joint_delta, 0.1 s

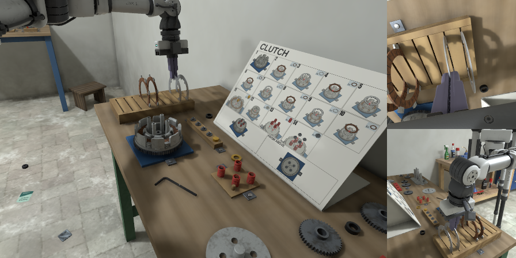R joints -21 99 99 60 -113 -88 -85, 861 -135 117, -13 -14 -98, 73 -68 0, 1. Torso joints 621. Base. Camera 71 -459 392, 83 25 -51, 31 -95 5

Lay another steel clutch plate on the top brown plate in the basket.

R502512488495495483498499
